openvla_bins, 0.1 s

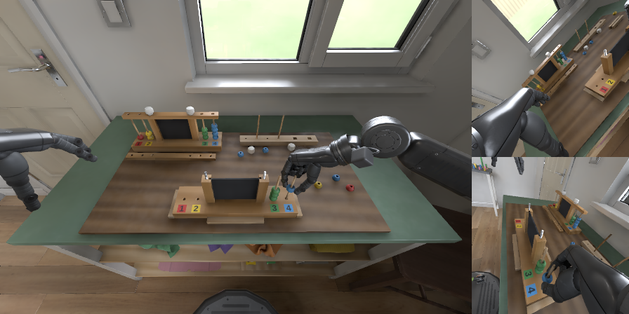R 150 79 455, -23 84 49, -77 -47 44, 9, tips 15 29 125, 15 62 126, 6 45 64, -10 42 58, -22 41 52. L -333 40 326, 0 69 72, -26 70 -67, 96, tips 15 12 123, 21 -106 124, 4 -106 125, -13 -107 122, -28 -104 102. Base. Head 0 37. Camera 487, 0 -69 -72

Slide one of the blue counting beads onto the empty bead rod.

128 136 135 128 128 128 0 128 128 128 128 128 128 128 128 128 128 128 128 128 128 128 128 128 128 128 128 128 255 128 128 128 128 128 128 128 128 128 128 128 128 128 128 128 128 128 128 128 128
